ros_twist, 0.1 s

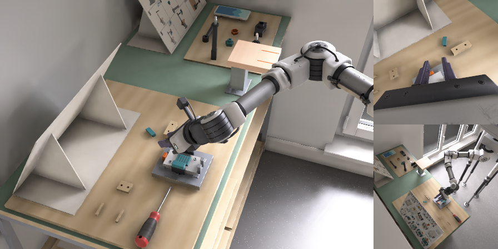R 858 12 931, 71 -22 -67, -31 -95 0, 30. Base. Camera 500 813 1841, 25 -67 -70, -94 -34 0

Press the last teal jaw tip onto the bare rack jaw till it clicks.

twist: {linear: {x: 0.139, y: -0.132, z: -0.062}, angular: {x: 0.00, y: -0.01, z: -0.60}}
gripper: {position: 0.030}
cmd_vel: {linear: {x: 0.000, y: 0.000}, angular: {z: 0.00}}
